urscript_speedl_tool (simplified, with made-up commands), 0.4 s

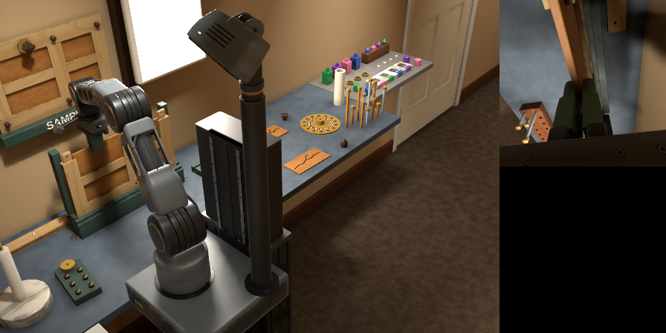R -521 862 1435, -1 100 -1, -71 0 71, 5. Base. Camera 1964, -3 56 83, 100 5 0

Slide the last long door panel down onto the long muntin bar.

speedl(in_tool([0.000, 0.000, 0.021, 0.00, -0.01, 0.00]), a=5)
rq_move(195)
set_base([0.000, 0.000, 0.000])
